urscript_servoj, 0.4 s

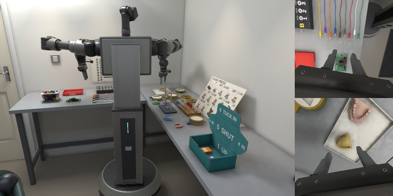R joints 92 32 -124 69 -58 13 78, 607 -363 95, 0 1 -100, -80 61 0, 71. L joints 104 73 -109 135 -75 4 62, 351 379 212, 0 -17 -99, -100 0 0, 40. Torso joints 812. Base. Camera -1480 -44 624, 95 -7 -32, -7 -100 0
servoj([1.6030, 0.5513, -2.1723, 1.2049, -1.0190, 0.2275, 1.3611]) # right
rq_move(91) # right
servoj([1.8176, 1.2744, -1.8966, 2.3585, -1.3043, 0.0675, 1.0747]) # left
rq_move(162) # left
set_torso([0.812])
set_base([0.000, 0.000, 0.0000])

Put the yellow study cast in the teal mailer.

servoj([1.5829, 0.5421, -2.1759, 1.1865, -1.0089, 0.2201, 1.3572]) # right
servoj([1.8183, 1.2745, -1.8964, 2.3600, -1.3049, 0.0679, 1.0762]) # left
set_base([0.000, 0.000, 0.0002])
